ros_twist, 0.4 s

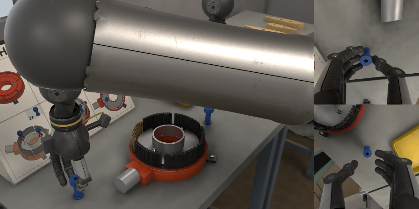R 401 -154 114, -1 -1 -100, 78 -63 0, 38, tips 0 -29 145, 23 27 146, 0 27 147, -23 27 147. L 545 248 51, 0 -1 -100, -91 42 -1, 23, tips 0 20 145, 23 -15 145, 0 -21 147, -23 -15 145. Base. Camera 121 671 593, 40 -75 -53, -88 -48 0

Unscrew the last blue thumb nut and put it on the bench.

right_twist: {linear: {x: 0.000, y: 0.000, z: 0.000}, angular: {x: 0.00, y: 0.00, z: 0.00}}
right_gripper: {position: 0.038}
right_thumb: {thumb_x: 0.000, thumb_y: 0.000, thumb_z: 0.000}
right_index: {index_x: 0.000, index_y: 0.000, index_z: 0.000}
right_middle: {middle_x: 0.000, middle_y: 0.000, middle_z: 0.000}
right_ring: {ring_x: 0.000, ring_y: 0.000, ring_z: 0.000}
left_twist: {linear: {x: 0.000, y: 0.000, z: 0.000}, angular: {x: 0.00, y: -0.01, z: -0.09}}
left_gripper: {position: 0.025}
left_thumb: {thumb_x: 0.000, thumb_y: 0.019, thumb_z: 0.005}
left_index: {index_x: 0.000, index_y: -0.004, index_z: 0.000}
left_middle: {middle_x: 0.000, middle_y: -0.025, middle_z: 0.006}
left_ring: {ring_x: 0.000, ring_y: -0.005, ring_z: 0.000}
cmd_vel: {linear: {x: 0.000, y: 0.000}, angular: {z: 0.000}}
